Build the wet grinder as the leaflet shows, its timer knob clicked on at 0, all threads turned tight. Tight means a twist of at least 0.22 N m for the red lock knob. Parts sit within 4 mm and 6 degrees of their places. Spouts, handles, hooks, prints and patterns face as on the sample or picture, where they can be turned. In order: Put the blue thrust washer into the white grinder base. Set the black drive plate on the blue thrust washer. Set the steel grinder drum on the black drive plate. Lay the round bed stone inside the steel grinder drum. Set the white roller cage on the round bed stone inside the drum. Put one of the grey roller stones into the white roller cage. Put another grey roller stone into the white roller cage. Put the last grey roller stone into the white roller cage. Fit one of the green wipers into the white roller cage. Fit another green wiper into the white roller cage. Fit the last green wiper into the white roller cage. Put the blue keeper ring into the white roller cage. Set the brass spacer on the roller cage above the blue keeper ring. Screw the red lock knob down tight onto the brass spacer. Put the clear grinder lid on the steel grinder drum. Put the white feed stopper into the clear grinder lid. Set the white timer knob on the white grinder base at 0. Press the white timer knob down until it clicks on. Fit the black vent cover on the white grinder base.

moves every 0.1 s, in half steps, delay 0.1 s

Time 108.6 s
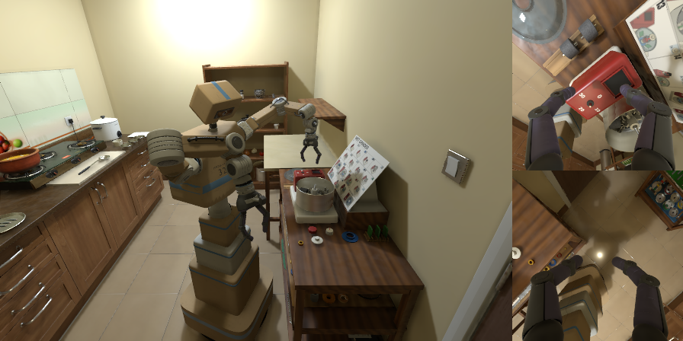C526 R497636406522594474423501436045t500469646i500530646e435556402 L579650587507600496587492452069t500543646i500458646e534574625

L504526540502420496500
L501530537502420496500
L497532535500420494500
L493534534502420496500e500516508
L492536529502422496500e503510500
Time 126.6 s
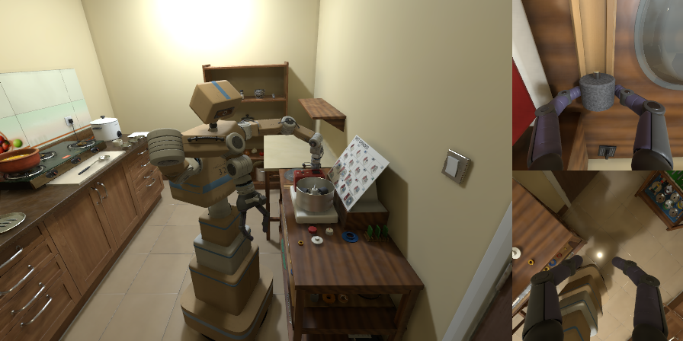C526 R497636406522594474423500436045t500469646i500530646e435556402 L592697606500600500502500600044t500530645i500470646e544600615

Lt500453473i500562455
hold
Lt500454474
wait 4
L496492498
hold
hold
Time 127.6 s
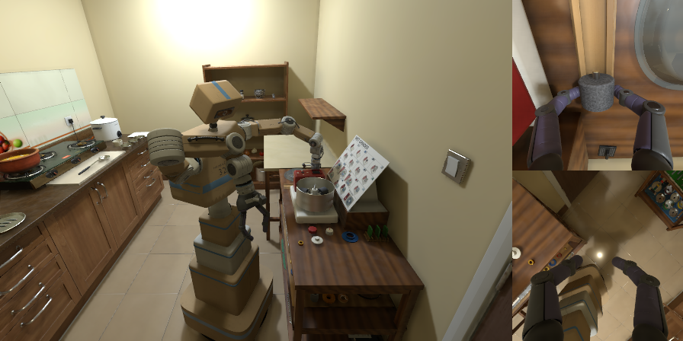C526 R497636406522594474423500436045t500469646i500530646e435556402 L592697606500600500502500600043t500529645i500469646e544600615

hold
L497482500
L497464500
L497442500500506500500
L496424501500510500500
L497398503497518497500
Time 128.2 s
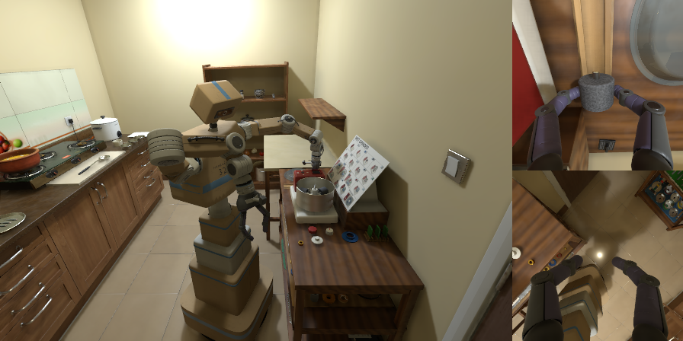C526 R497636406522594474423500436045t500469646i500530646e435556402 L592689606501600500505500600043t500529645i500469646e543594617

L497380506497526494500
L496368498499534493500
L496368484499538493500
L493380452499544493500e489438485
L490398422500548492500e493434471
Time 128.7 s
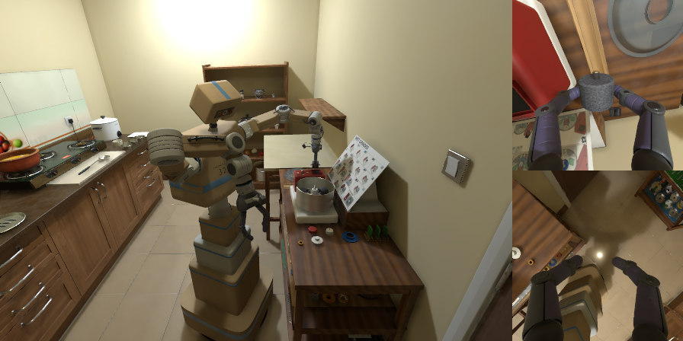C526 R497636406522594474423500436045t500469646i500530646e435556402 L592658605506600497531501595043t500529645i500469646e537579622

L484420398502552493500e497438459
L479440383503552494500e506452448
L475460376503552497500e512466437
L471474372504554499500e515472426
L466486373504554502500e516478417
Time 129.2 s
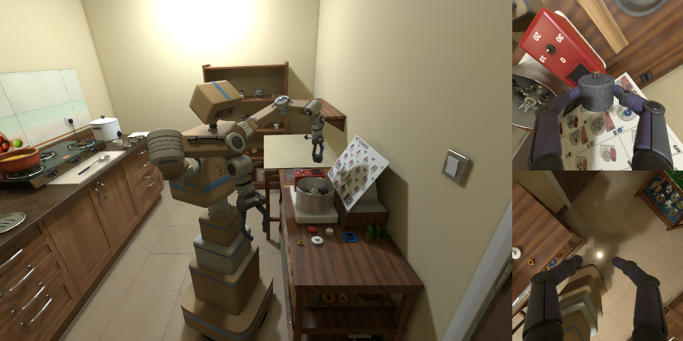C526 R497636406522594474423500436045t500469646i500530646e435556402 L588642576510599496571496570043t500529645i500469646e538567608

L465494374506552503500e516486409
L461506375504552504500e514490400
L459514374505552506500
L461522378505548506500
L465526380503544506500
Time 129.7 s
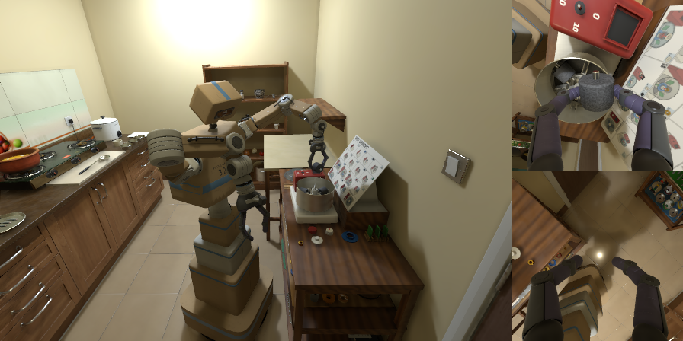C526 R497636406522594474423500436045t500469646i500530646e435556402 L579644542505600498596496529043t500529645i500469646e541565582

L473524386503540506500
L481520397501532504500
L489512423499522501500
L493504452497512500500
L497498479499506499500
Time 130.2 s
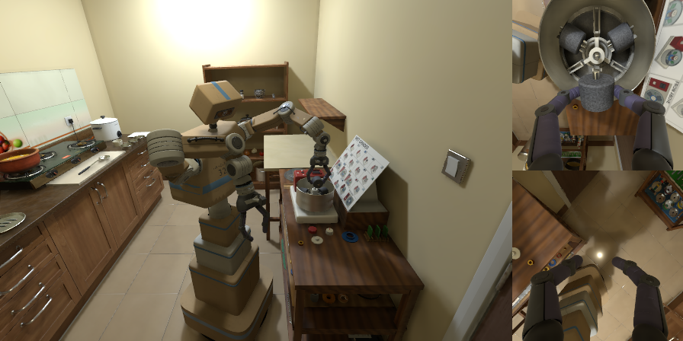C526 R497636405522594474423501436045t500469646i500530646e435556402 L574650516500600499600500500043t500529645i500469646e538570558

hold
hold
hold
hold
hold
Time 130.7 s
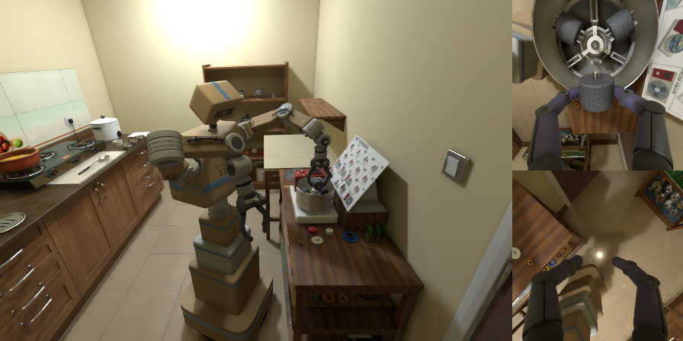C526 R497636406522594474423501436045t500469646i500530646e435556402 L574650514501600499600499498043t500529645i500469646e538570557

L498498507
L498500510
hold
hold
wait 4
L497516503
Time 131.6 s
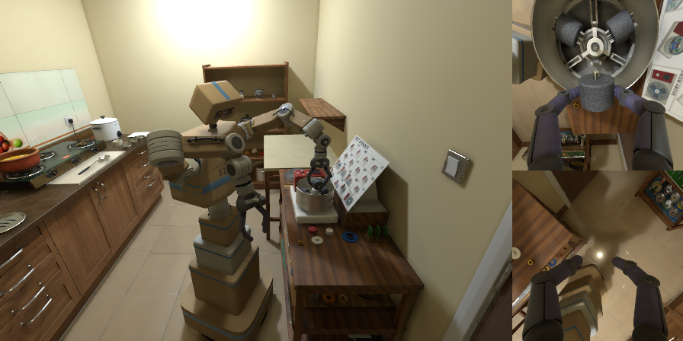C526 R497636406522594474423501436045t500469646i500530646e435556402 L574651515501600499600499498043t500529645i500469646e538570558

L497538500501500501500
L497556500
L497562500
L497562503
L497556506
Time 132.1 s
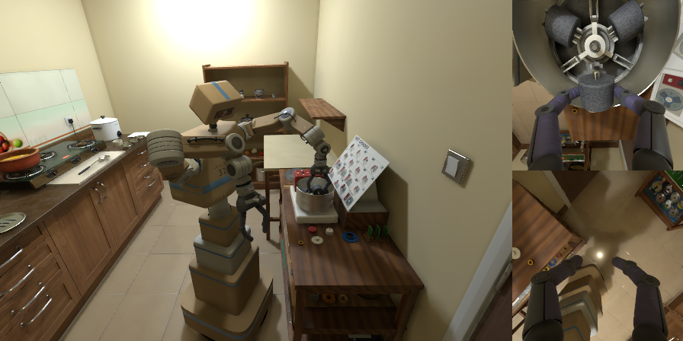C526 R497636406522594474423501436045t500469646i500530646e435556402 L574664514500600500600500498043t500529645i500469646e541579556

L497540506
L497526503
L497518503
L497516503
L498514504
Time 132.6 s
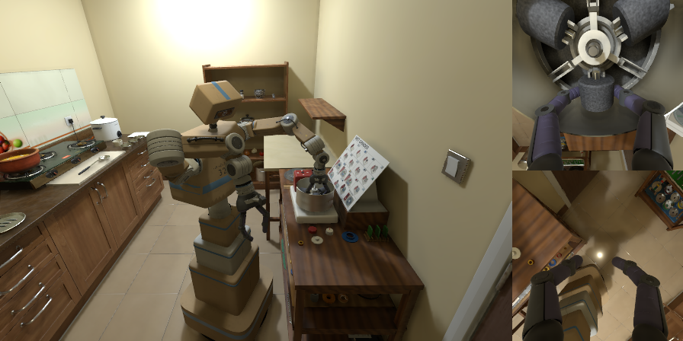C526 R497636406522594474423501436045t500469646i500530646e435556402 L574673514500600500600500498043t500529645i500469646e542584556

L498512504
L497506503
L497500503
hold
hold
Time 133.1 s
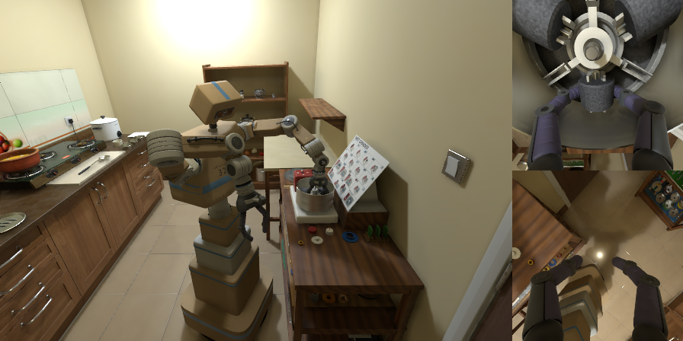C526 R497636406522594474423501436045t500469646i500530646e435556402 L574676514500600500600500498044t500529645i500469646e542586556

Lt500474491i500539484
Lt500501500i500501500
Lt500502500i500498500
Lt500504500i500497500
Lt500508500i500492500
Lt500509501i500492501
Lt500506501i500494501
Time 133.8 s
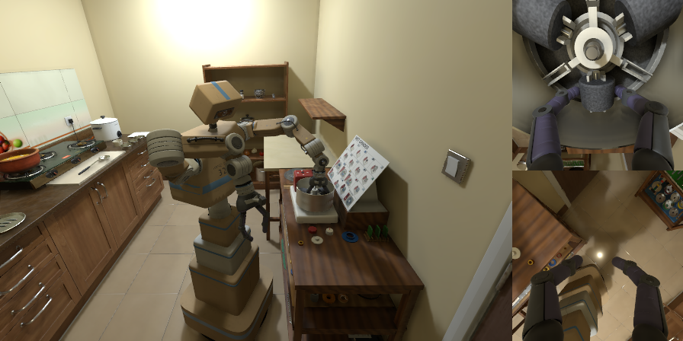C526 R497636406522594474423501436045t500469646i500530646e435556402 L574676514500600500600500498058t500537645i500463646e542586556

Li500498500
hold
L498494504
hold
hold
hold
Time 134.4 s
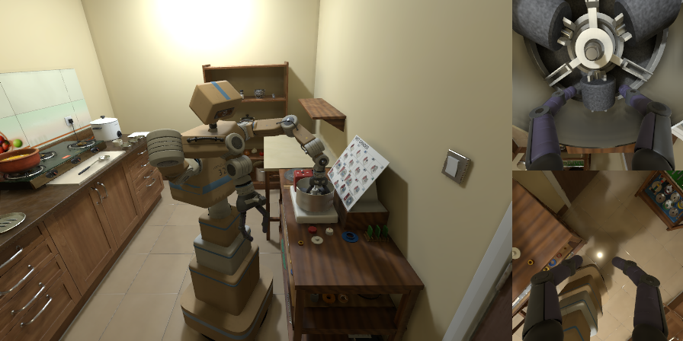C526 R497636406522594474423501436045t500469646i500530646e435556402 L574675514500600500600500498065t500541646i500459646e542585556

L497478503
L497456503
L497428503
L497406506500504500500
L495398518504522502500
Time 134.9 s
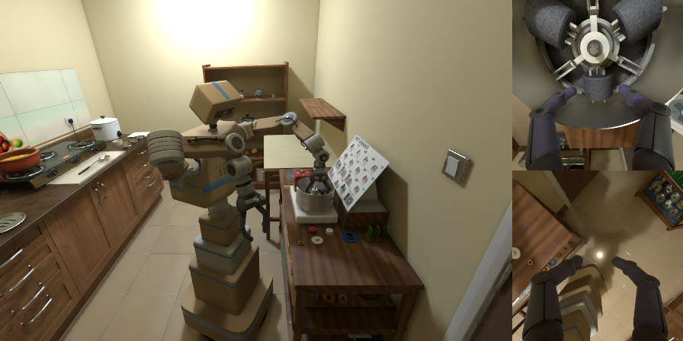C526 R497636406522594474423501436045t500469646i500530646e435556402 L574665514500600500600500498065t500541646i500459646e541577557

L493402534510542499500
L490420551514558498500e470430512
L488438563516568496500
L486456570516574493500
L486466570514574492500
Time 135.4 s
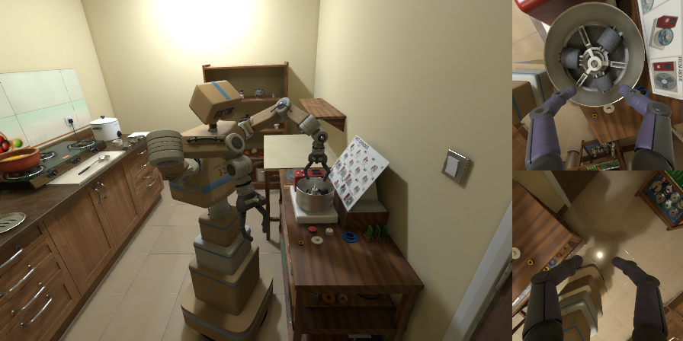C526 R497636406522594474423501436045t500469646i500530646e435556402 L573644525505600509589500453065t500541646i500459646e534559564

L486474570515574489500e493464563
L488478569512572486500
L489482573509572486500e495478589
L487484577509572486500e495486603
L487488580506566486500e492494606
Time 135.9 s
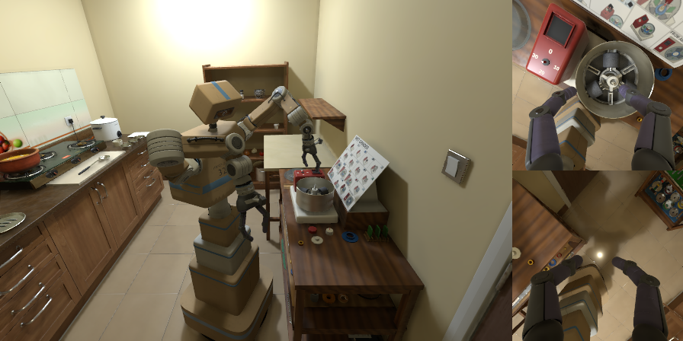C526 R497636406522594474423501436045t500469646i500530646e435556402 L570638544523597510540500408065t500541646i500459646e532551587

L489490576503556489500e490506607
L491492561503542492500e495518589
L494494544500526494500
L495496524500512497500
hold
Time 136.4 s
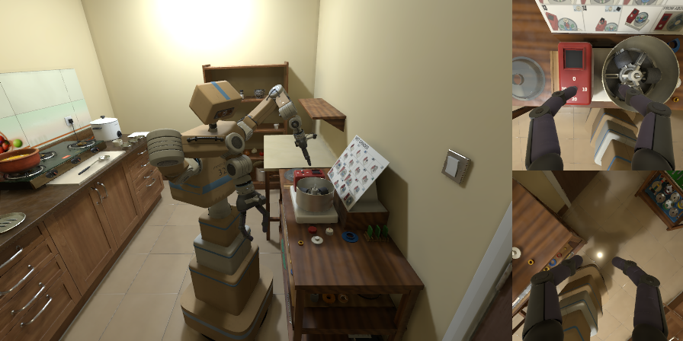C526 R497636406522594474423501436045t500469646i500530646e435556402 L568636559534594500501499400065t500541646i500459646e529553608

hold
hold
hold
hold
L499496501
L500496500
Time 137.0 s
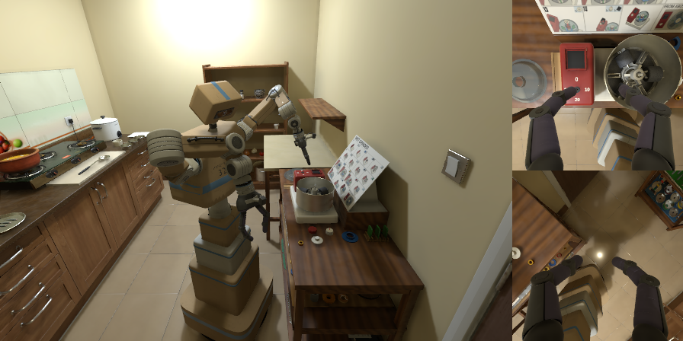C526 R497636406522594474423501436045t500469646i500530646e435556402 L568636559534594500501500400065t500541646i500459646e529553608

hold
L497498500
hold
hold
B500500501
B499498506
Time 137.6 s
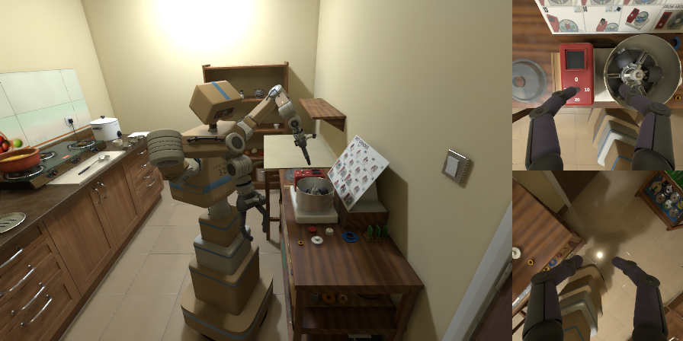C526 R497636406522594474423501436045t500469646i500530646e435556402 L568636559534594500501500400065t500541646i500459646e529553608

B498496513
B498494520
B497493527
B496491534
B496488540
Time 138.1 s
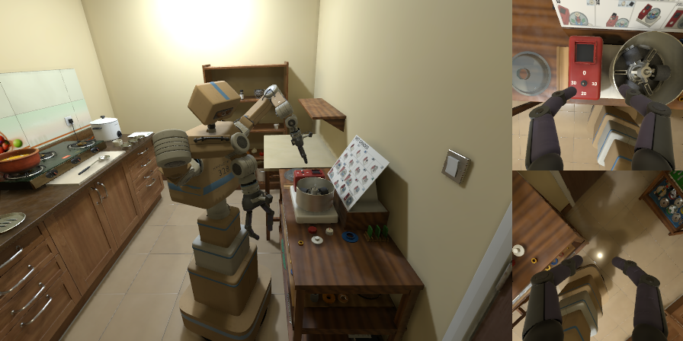C526 R504636408524594476429501430045t500469646i500530646e443556399 L562636567534594503509500400065t500541646i500459646e520553612

B496486546
B495485552
B494484557
B493482563
B493480569
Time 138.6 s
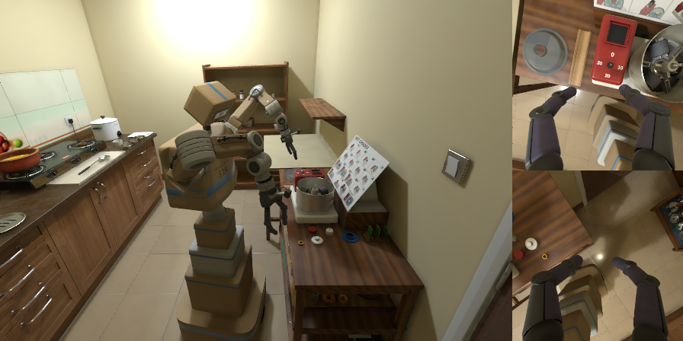C526 R520636416529594481444500417045t500469646i500530646e462556395 L546636584533594510529500404065t500541646i500459646e495553619

B493479572
B493478576
B492477580
B492476582
B492476583
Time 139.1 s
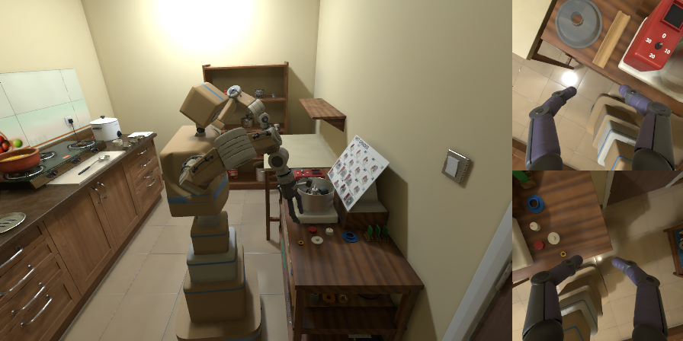C526 R539636433533594490469500405045t500469646i500530646e489556396 L518636601529594518554500416065t500541646i500459646e459553621

B492475587
B492475586
B491474589
B491475588
B492475586
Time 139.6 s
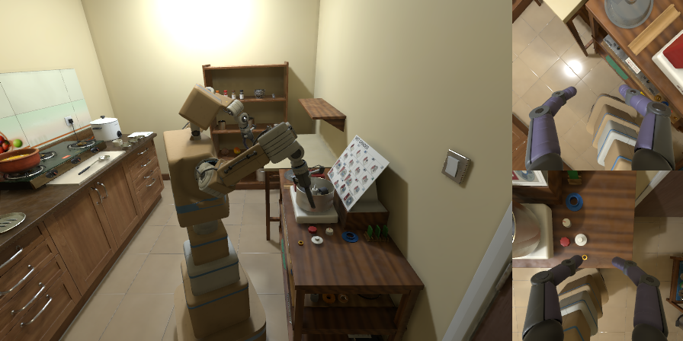C526 R555636457534594501501500400045t500469646i500530646e519556407 L481636610522594527578500437065t500541646i500459646e419553611

B492475584
B492476582
B492476582
B493478577
B493479574
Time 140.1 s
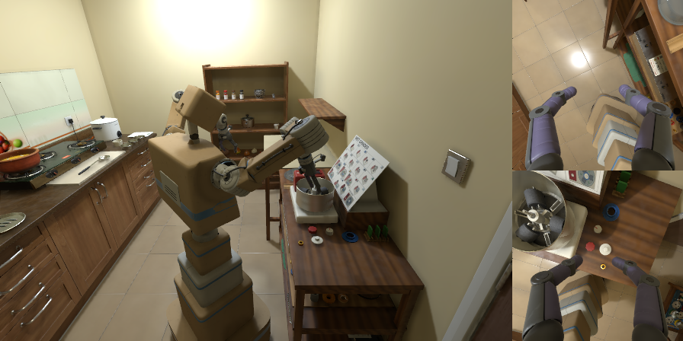C526 R561636484532594511531501405045t500469646i500530646e542556425 L446636607513594532593500463065t500541646i500459646e386553589

B493480569
B493481565
B494482561
B495484556
B495486551
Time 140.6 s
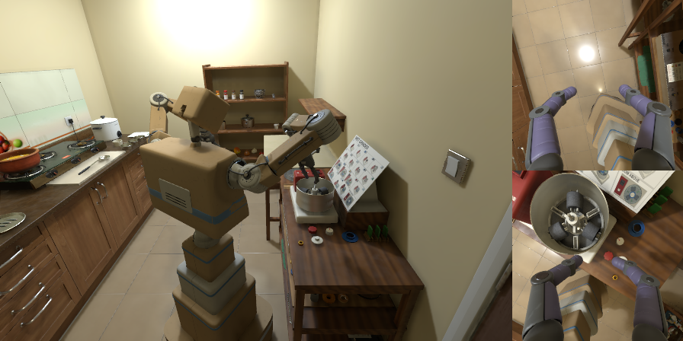C526 R561636505529594518552501415045t500469646i500530646e556556443 L420636598505594534599500486065t500541646i500459646e366553567

B495488543
B496489536
B497491530
B497493524
B498495517
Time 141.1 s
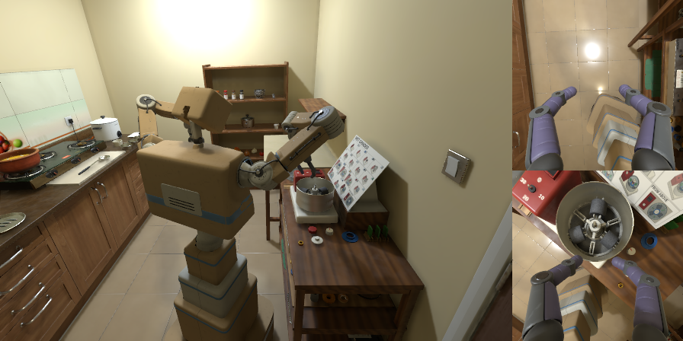C526 R559636516526594522563501422045t500469646i500530646e562556455 L407636590500594534600500499065t500541646i500459646e357553553

B499498509
hold
hold
hold
hold
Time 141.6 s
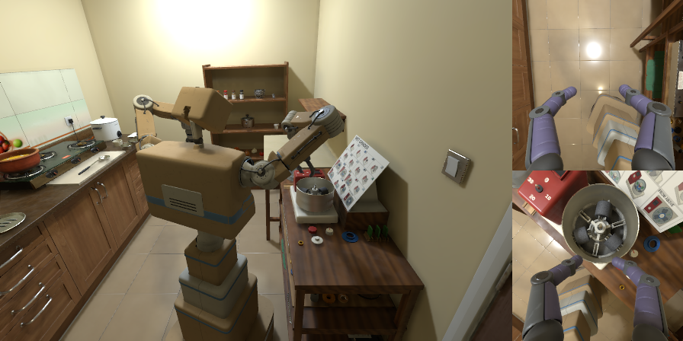C526 R558636518526594522564501423045t500469646i500530646e562556456 L405636590500594534600500501065t500541646i500459646e356553551

R498512483t500510500i500491500
R497528467499502501500t500512500i500489500
R498548445496504507500t500513500i500488500
R498562428491508514500t500505498i500493498
R503576415485516519500t500520491i500471487
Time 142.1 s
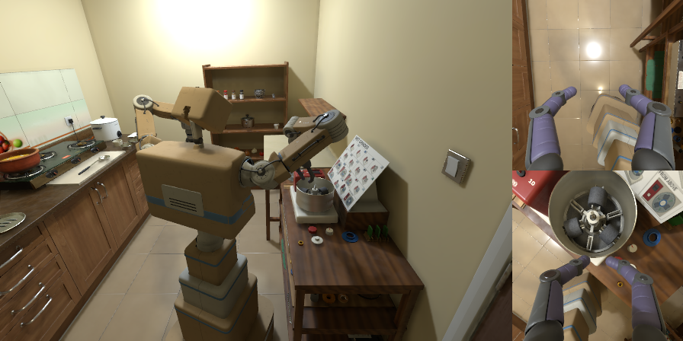C526 R558646508522596519562501421019t500483646i500518646e567562451 L405636590500594534600500501065t500541646i500459646e356553551

R513584411482526522500t500507498i500491497
R526588416479538525500t500518492i500476488e531560469
R541586424476548525500t500492504i500510506
R556580428477558519500
R566572436478566515500
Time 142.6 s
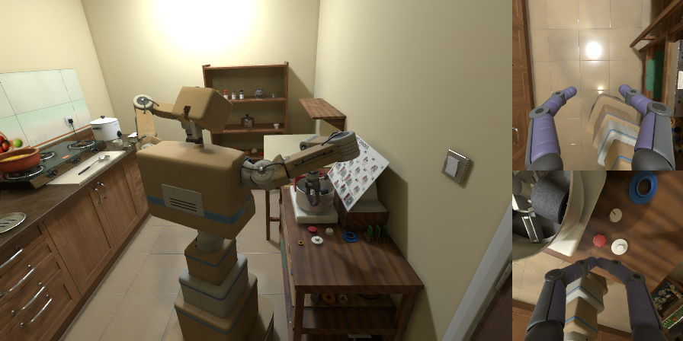C526 R566669486504600495529494404007t500487645i500510645e575578442 L405636589500594534600500501065t500541646i500459646e356553551

R574560442481572509500
R578548449486576505500
R581534458493576501500i500501500e508540485
R582524465497576497500e506540483
R583514472502576496500
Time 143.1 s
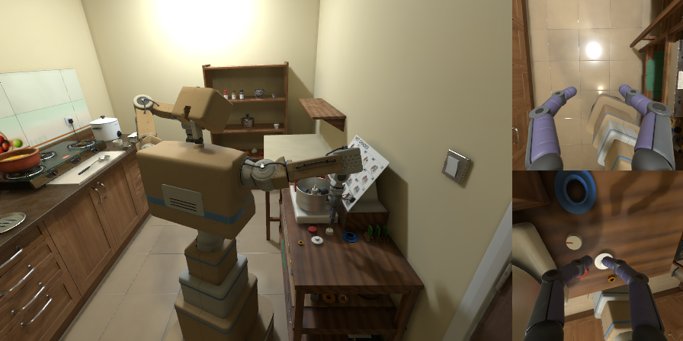C526 R587682474490599487463484409015t500484646i500515647e578589438 L405636589500594534600500501065t500541646i500459646e356553551

R583506478506578495500
R584498485510576493500
R587494490514576492500
R588490498517576492500
R590486503519574491500
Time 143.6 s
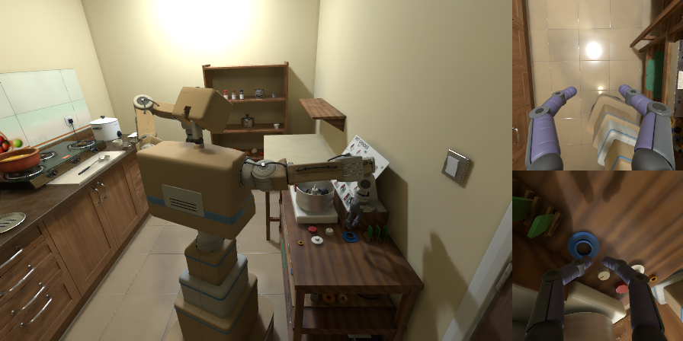C526 R610683470489599504412492454015t500484646i500515647e578593436 L405636589500594534600500501065t500541646i500459646e356553551

R589482510519568491500
R582480514517558492500e504522540
R565482514514544495500e502522550
R541488511509528497500e498514548
R521490508503514497500
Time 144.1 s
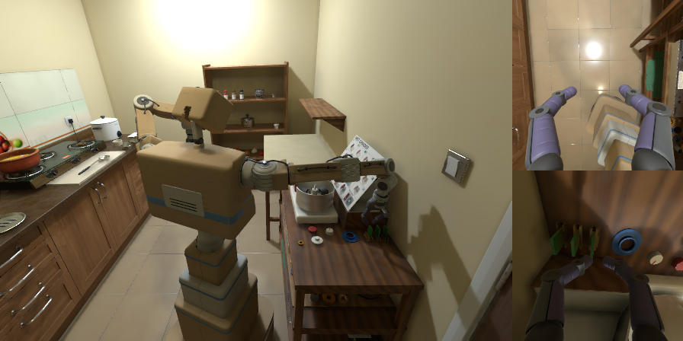C526 R630680473499598520400499499015t500484646i500515647e578597445 L405636589500594534600500501065t500541646i500459646e356553551

R506494503
R499496499501500499500
hold
hold
R496496501
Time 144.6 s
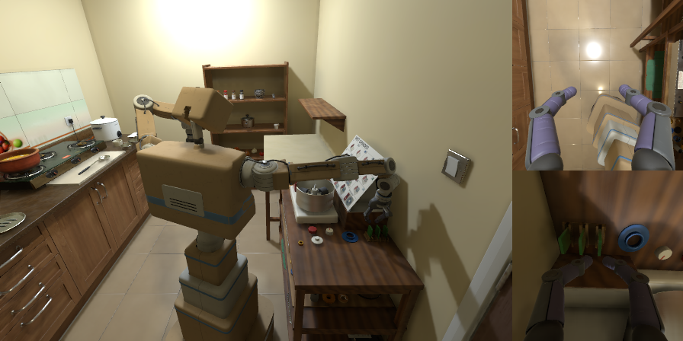C526 R631679474500598521400500501015t500484646i500515647e578598446 L405636589500594534600500501065t500541646i500459646e356553551

hold
hold
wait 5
R493494501
R491494503
hold
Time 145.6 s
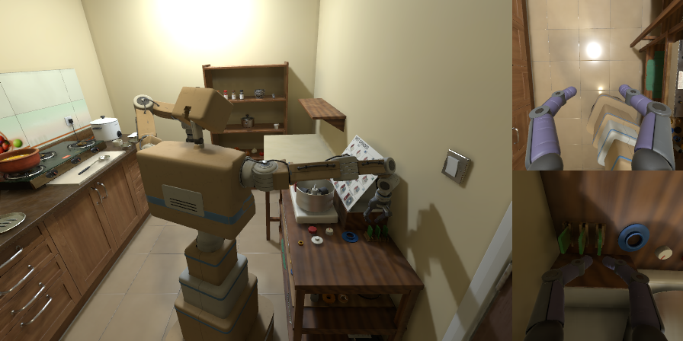C526 R631679474500598521400500501015t500484646i500515647e578597445 L405636589500594534600500501065t500541646i500459646e356553551

hold
hold
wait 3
R492512500500502500500t500496500i500504500
R490528501
R492540500500502500500
